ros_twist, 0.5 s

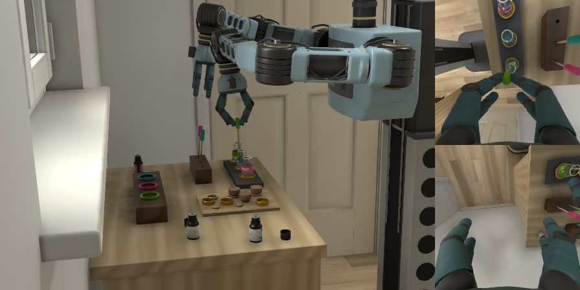R 467 -236 201, 17 -1 -99, 9 100 0, 112, tips 19 -66 131, 19 66 131, -19 66 131, -19 -66 131. L 390 -76 136, -10 8 -99, 99 -13 -11, 6, tips 19 10 131, 19 -12 132, -19 -24 131, -19 24 131. Base. Camera 684 1573 522, -14 -95 -26, -99 15 -3

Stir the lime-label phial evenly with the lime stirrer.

right_twist: {linear: {x: -0.001, y: 0.003, z: 0.001}, angular: {x: 0.00, y: 0.00, z: 0.00}}
right_gripper: {position: 0.112}
right_thumb: {thumb_x: 0.000, thumb_y: 0.000, thumb_z: 0.000}
right_index: {index_x: 0.000, index_y: 0.000, index_z: 0.000}
right_middle: {middle_x: 0.000, middle_y: 0.000, middle_z: 0.000}
right_ring: {ring_x: 0.000, ring_y: 0.000, ring_z: 0.000}
left_twist: {linear: {x: 0.003, y: 0.009, z: -0.002}, angular: {x: 0.18, y: -0.09, z: -0.01}}
left_gripper: {position: 0.000}
left_thumb: {thumb_x: 0.000, thumb_y: 0.000, thumb_z: 0.000}
left_index: {index_x: 0.000, index_y: 0.000, index_z: 0.000}
left_middle: {middle_x: 0.000, middle_y: 0.000, middle_z: 0.000}
left_ring: {ring_x: 0.000, ring_y: 0.000, ring_z: 0.000}
cmd_vel: {linear: {x: 0.000, y: 0.000}, angular: {z: 0.000}}
